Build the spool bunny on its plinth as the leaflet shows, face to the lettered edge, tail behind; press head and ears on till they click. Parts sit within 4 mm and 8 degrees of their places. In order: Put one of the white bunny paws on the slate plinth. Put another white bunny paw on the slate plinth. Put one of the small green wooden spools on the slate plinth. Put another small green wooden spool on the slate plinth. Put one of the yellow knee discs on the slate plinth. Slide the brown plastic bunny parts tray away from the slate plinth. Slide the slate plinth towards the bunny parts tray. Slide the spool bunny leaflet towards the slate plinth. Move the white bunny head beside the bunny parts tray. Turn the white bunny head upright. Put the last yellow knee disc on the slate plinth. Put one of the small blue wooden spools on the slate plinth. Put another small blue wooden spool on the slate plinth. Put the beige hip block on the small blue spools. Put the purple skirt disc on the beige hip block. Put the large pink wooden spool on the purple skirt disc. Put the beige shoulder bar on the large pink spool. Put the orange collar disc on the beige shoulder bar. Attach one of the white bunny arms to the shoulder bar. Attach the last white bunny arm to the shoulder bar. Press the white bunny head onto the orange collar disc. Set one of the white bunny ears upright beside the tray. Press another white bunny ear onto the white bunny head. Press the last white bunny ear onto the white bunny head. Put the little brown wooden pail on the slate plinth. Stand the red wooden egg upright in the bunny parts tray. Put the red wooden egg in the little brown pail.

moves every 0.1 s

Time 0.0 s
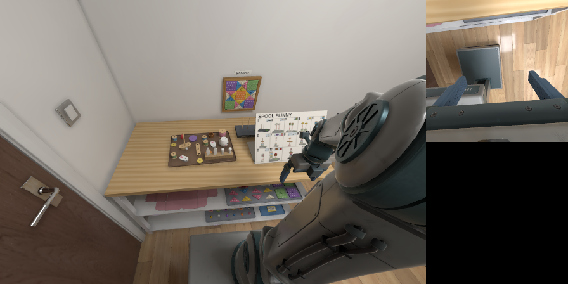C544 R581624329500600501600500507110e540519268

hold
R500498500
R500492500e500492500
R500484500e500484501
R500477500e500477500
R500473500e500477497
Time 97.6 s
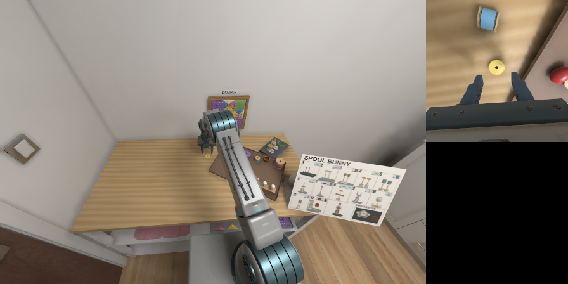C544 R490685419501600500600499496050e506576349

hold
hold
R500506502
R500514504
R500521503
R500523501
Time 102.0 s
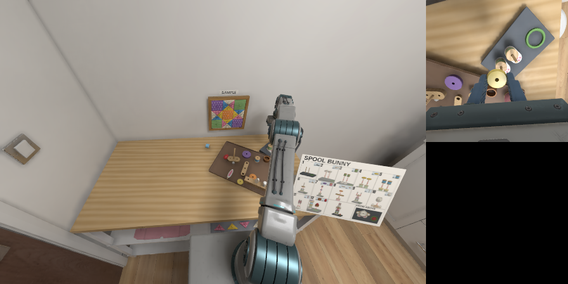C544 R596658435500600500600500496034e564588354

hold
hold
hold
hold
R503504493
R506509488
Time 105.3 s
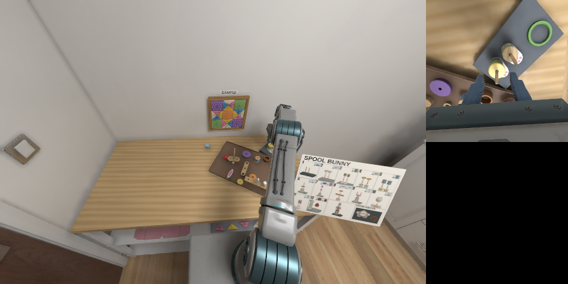C544 R598668431500600500600500496045e565587353

R487468500500502500500
R473473499500504500479
R457487499501506500500
R448504498502508500500
R444513498502508500500
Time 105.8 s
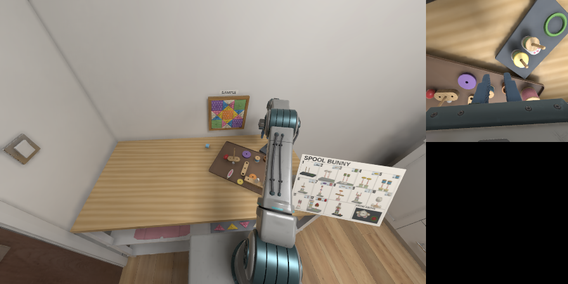C544 R580662430500600502599500486024e556575351

R443514497502508499500
R444513497501508499500
R443514497501509500500
R444514498502509500500
R444515498502508499500
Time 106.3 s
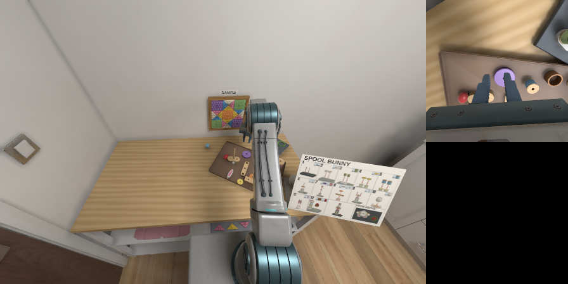C544 R552669429502600505596500472024e539569351

R444514497502508499500
R444515497501509499500
R444514497502509500500
R444515498502508500500
R448515498502507499500
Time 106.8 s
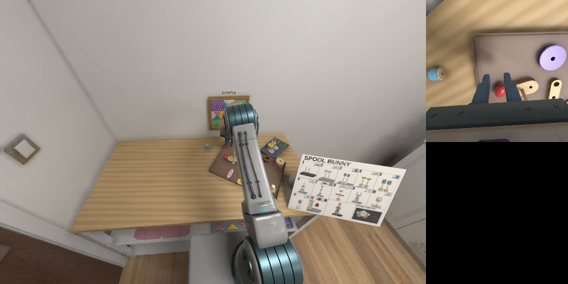C544 R524677428503600508591500458024e522570350

R455516498501507499500
R470516499
R486516499500502500500
R496512500500501500500
R498508500
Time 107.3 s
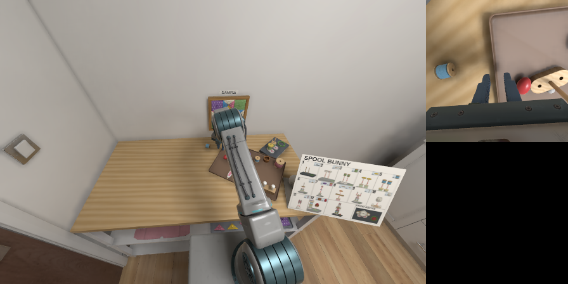C544 R513684427505600508588499453024e512576351

hold
hold
hold
hold
R500507500
R500515499
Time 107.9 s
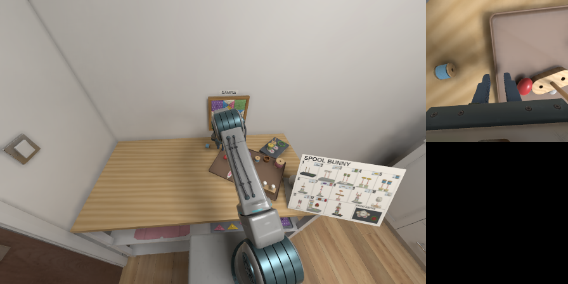C544 R513685428505600508588500453024e512577352

R500519499
R500516500
R500508500
R500503500
hold
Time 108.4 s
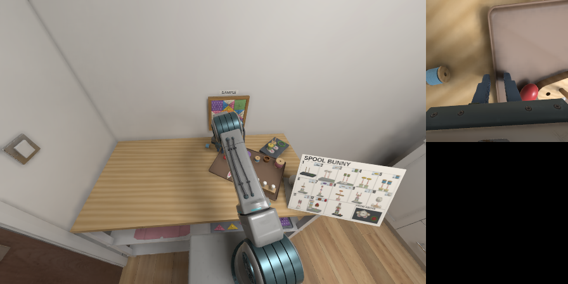C544 R513691427505600508588500453024e512581353

R500500500501499500476
hold
R500500499500500500500
hold
hold
hold
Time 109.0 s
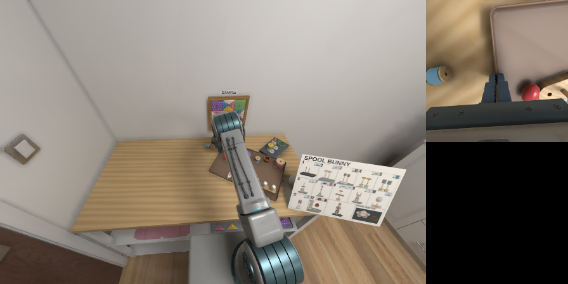C544 R513691427504600509588500453003e512580353

R498500497500499500500
R496500495500498500500
R493500492499496500500
R491500490499495500500
R489500489500494500500
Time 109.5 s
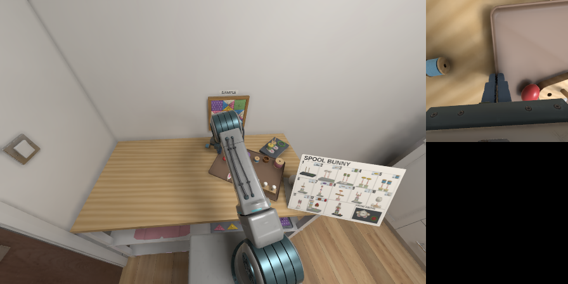C544 R511691425504600509590500457003e511578352

R488499487500493500500
R488499487499493500500
R489499488500493500500
R490498489501493499500
R489498488501492499500
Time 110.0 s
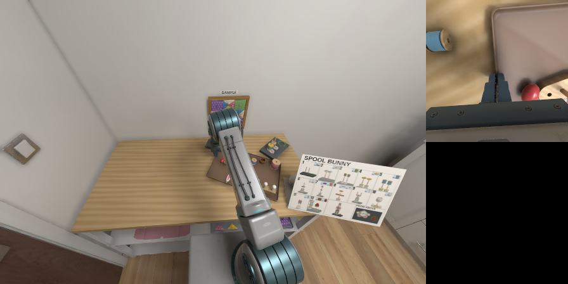C544 R505692419502600508594501465003e509574349

R489498487501492499500
R489498488501492499500
R488498488500492499500
R488498488500492499500
R488498488500492500500
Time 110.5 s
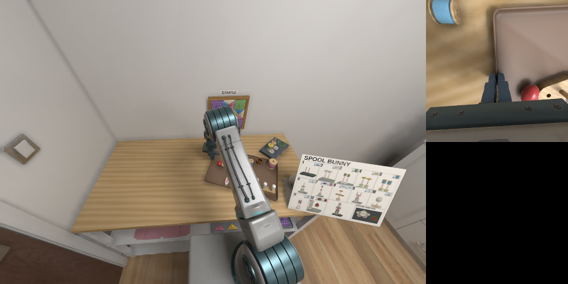C544 R498692412502600509597500476003e506571347

R488498488500492500500
R487500488499492500500
R486502488497492500500
R487503488496492500500
R487504488496492500500
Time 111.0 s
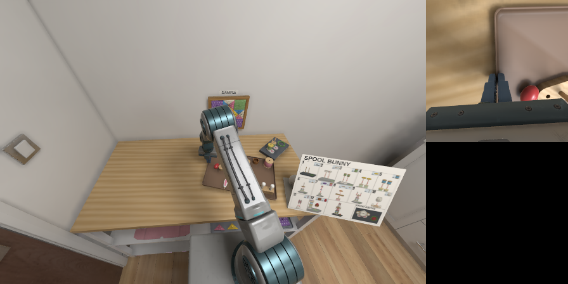C544 R492693406501600507599500486004e504569345

R487505488495492501500
R486505488495493501500
R487503489496493501500
R486502488497493500500
R485501487498492500500
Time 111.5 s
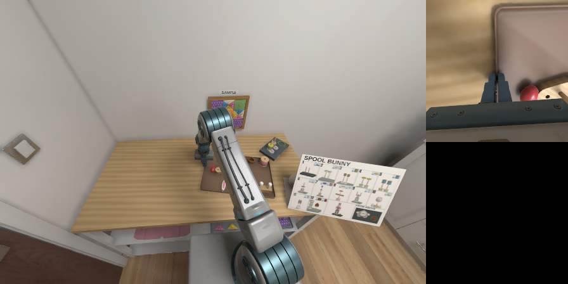C544 R486695400501600501600500495004e502570345

R483500486498492500500
R481500485498492501500
R478500484499491501500
R476500484499491500500
R474500483499491500500
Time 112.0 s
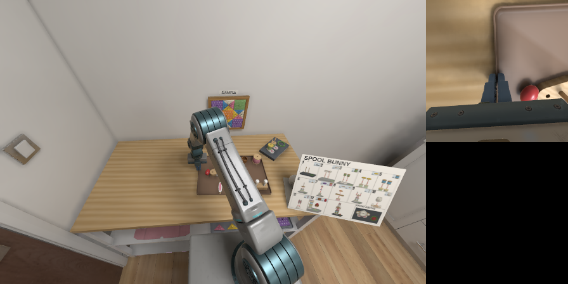C544 R475695393500600500600500507003e497569342

R471500483499492500500
R469500483500493500500
R467500485500495500500
R467500487
R467500489
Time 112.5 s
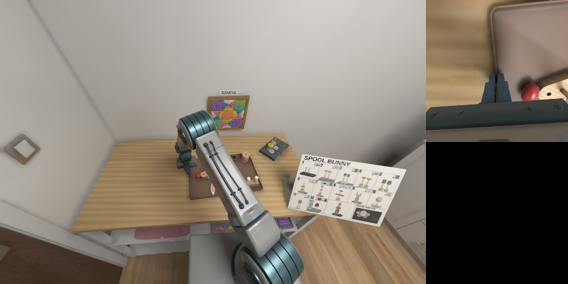C544 R460695385501600500599499515003e488569337

R466500490
R465500491
R465500493
R465500496
R465501498
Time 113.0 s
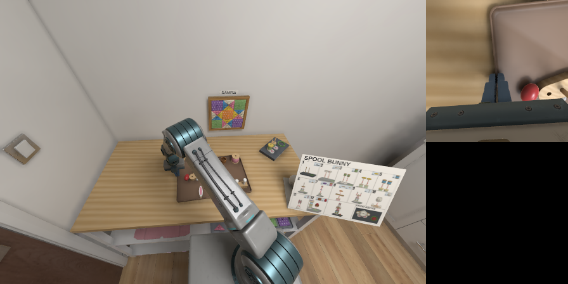C544 R443695382501600500599499515003e479573332

R465501499
R464501500
R465501502
R465501504500501501500
R467501505
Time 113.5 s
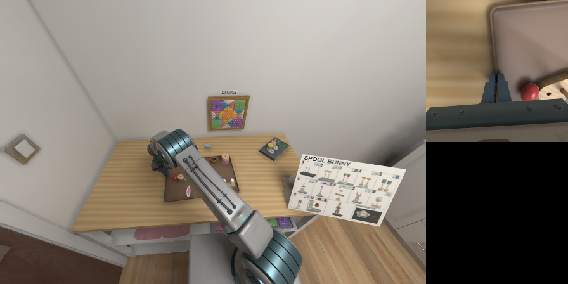C544 R426695382500600499599500513003e472582330

R469501505501501501500
R472501505501501500500
R474501506
R476502506
R479502506501501501500
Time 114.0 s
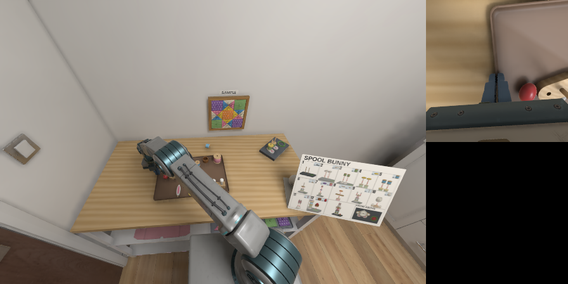C544 R413695385501600499599499512003e466594330

R482502506
R483502505
R486502505
R488502504
R491502503
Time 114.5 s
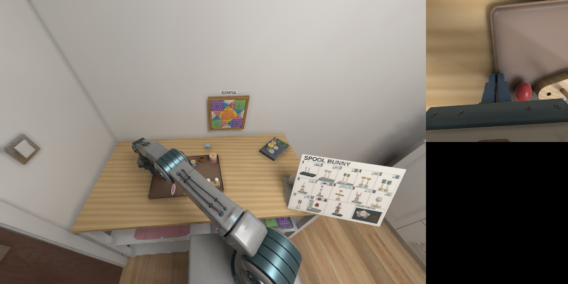C544 R406694387500600499599500511003e465604330

R493502502
hold
hold
hold
R498502501501500500513
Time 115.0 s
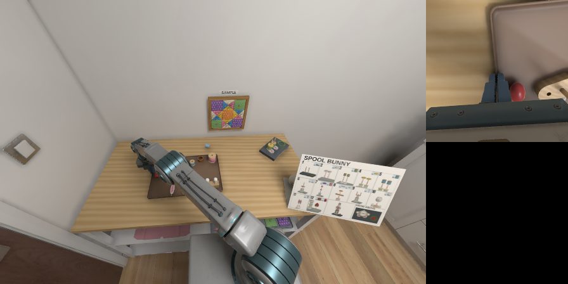C544 R405694387500600499599500511003e464606330

hold
hold
R498502501501500501500
hold
hold
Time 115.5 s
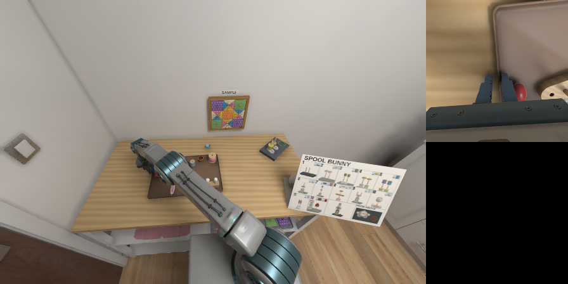C544 R405695387500600500599500511016e464607330

hold
hold
R501500501
hold
hold
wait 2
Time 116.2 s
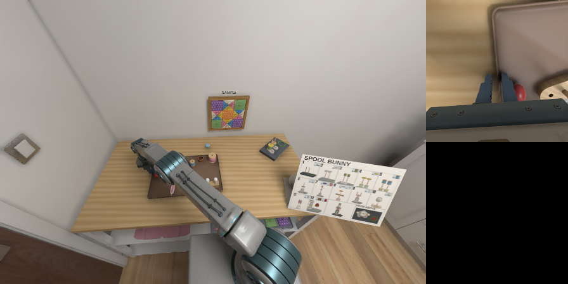C544 R405695387500600500599500511016e464606330

R500494500
R500489500
R500482500
R500477500
R500466500
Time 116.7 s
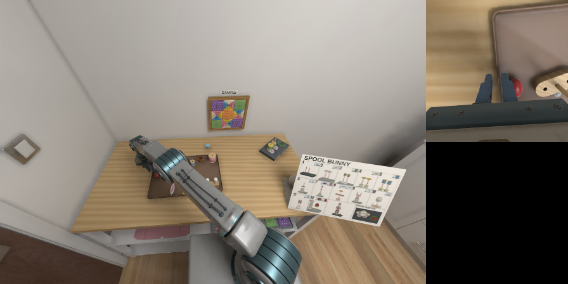C544 R405689387500600500599500511016e464602329

R502456501
R509449502500499500500
R518448505
R531454508500497500500
R542464510500496500540
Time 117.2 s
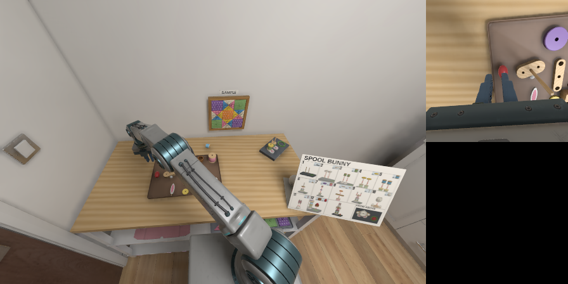C544 R412666389500600501599500513016e470582328

R551478512501495500540
R555488513501495500533
R557495514501495500500e526470502
R557497514501495500500e526475503
R557498514501495500500
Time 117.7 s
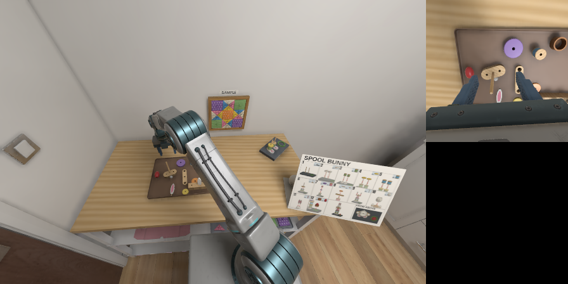C544 R438659395499600503598500521066e484563329

R557498514501495500500
R558498514501495500500
R558498513501494500500
R557498513501494500500
R557498514501495500500
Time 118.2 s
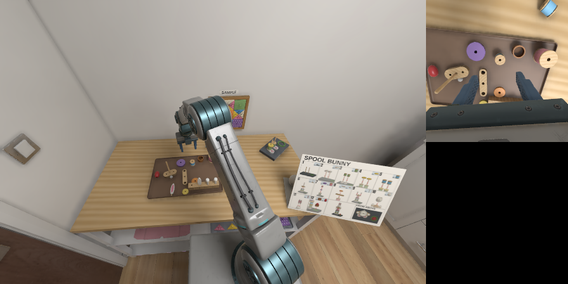C544 R467658402498600505595500531066e499554332

R557498514501495500500
R558498514501495500500
R557499514501495500500
R557499514500495500500
R557498514501495500500
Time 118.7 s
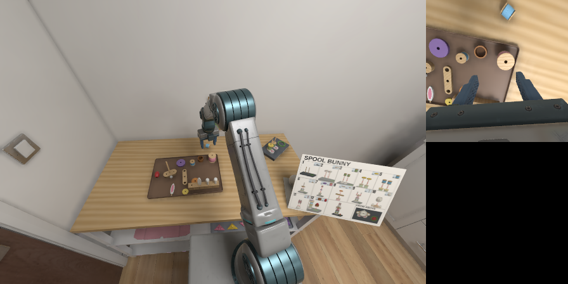C544 R496658409498600506592500539066e515551336

R557498514501495501500
R557498513501495501500
R557499514501494501500
R557499514501494500500
R557499514501495500500
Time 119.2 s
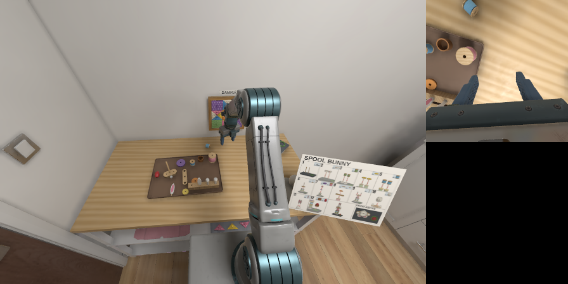C544 R525657416496600508588500548066e531552339

R556499514501495501500
R557499514501495501500
R558499514501495501500
R557498513501495501500
R556499514501495501500
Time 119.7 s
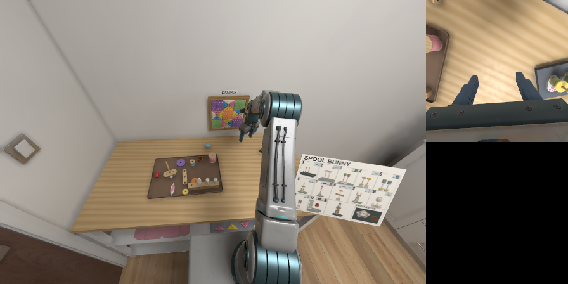C544 R553656423494599508583501556066e548557342

R557499514502495500500
R557499514501495500500
R557499513501495501500
R557499514501495501500
R556500514501495501500
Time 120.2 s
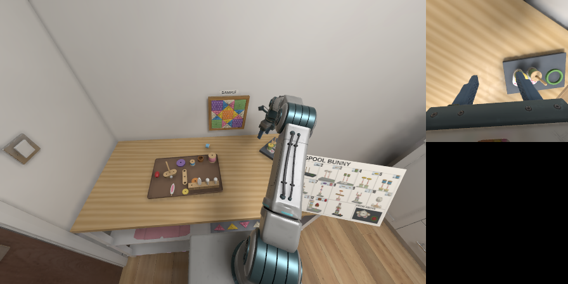C544 R579656430492599509578501562066e564568346

R553500513501495500500
R547503511501495500500
R532508508501497500500
R516513504
R505512502501500500500
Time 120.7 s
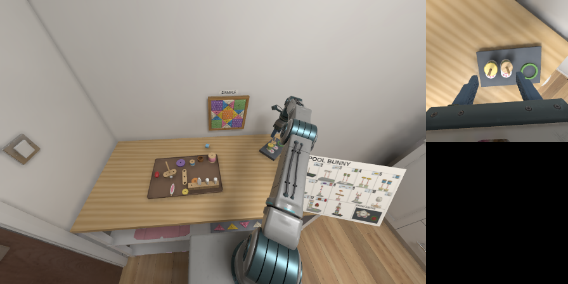C544 R601658435490599510574500568066e574586349

R503507501
R502503500
hold
hold
hold
hold
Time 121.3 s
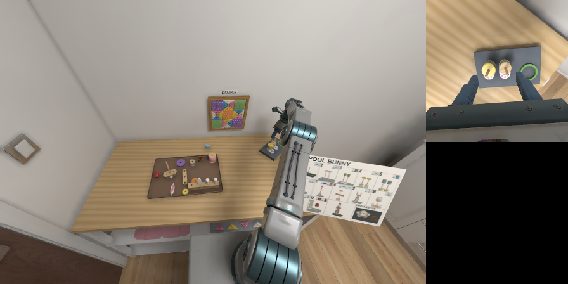C544 R602660435491599511574500568066e575587349

R500507500
R499514499
R499521499
R500521500
R500522500
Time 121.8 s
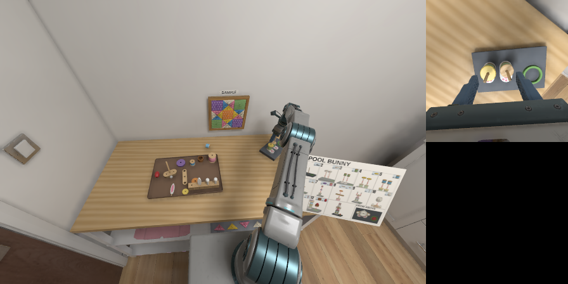C544 R602667435491599510574500568066e575589350

R500522500
R500519500
R500515500
R500509500
hold
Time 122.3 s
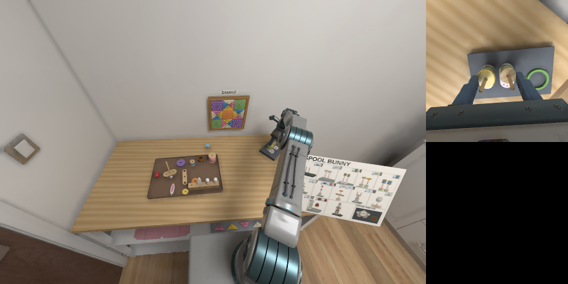C544 R602676435491599510574500568066e575594351

hold
R500499500500500500494
hold
R500500500500500500494
hold
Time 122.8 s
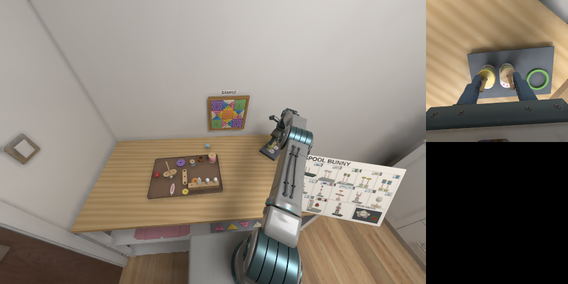C544 R602676435491599510574500568056e575594351

R500500500500500500494
hold
R500500499500500500494
hold
hold
hold
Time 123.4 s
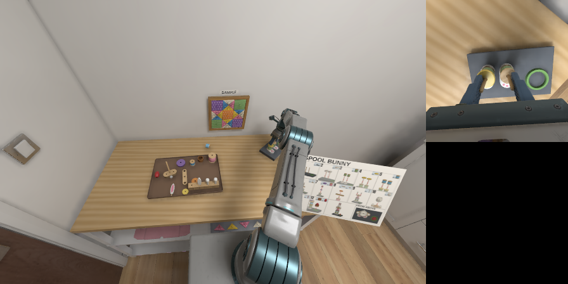C544 R602676435491599511574499568050e575594351

R496499499500501500500
R491498499500503500500
R485498498499505500500
R479497498499506501500
R474497499500507501500
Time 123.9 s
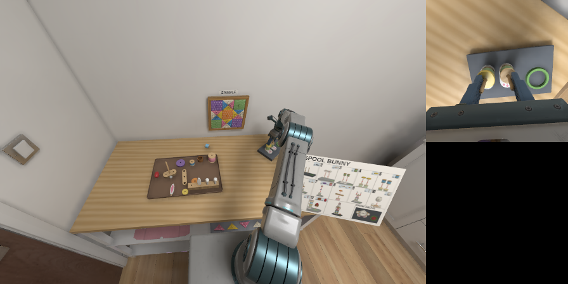C544 R597676435492599511578499562050e573590351

R470497499500508501500
R469497499500509501500
R470497499500509500500
R470497499500509501500
R470497499500509501500
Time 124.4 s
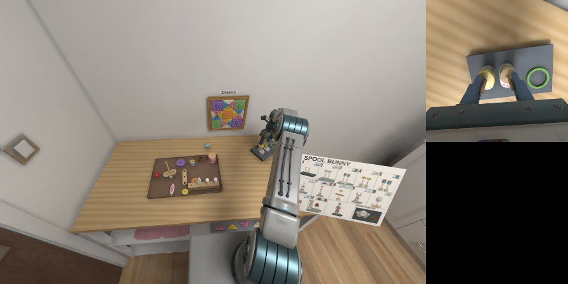C544 R585676434494599512587499549050e566581351

R471497499500510501500
R472497499500510501500
R472497499500509501500
R471497498500509500500
R469497498500509500504
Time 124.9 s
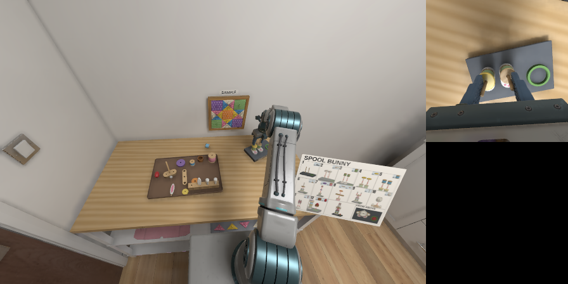C544 R575676433496599513593499536050e558576351

R470497498500509500500e476490501
R472497499500510500500
R471497499500510501500
R471497499500510500500
R471497499500509500500
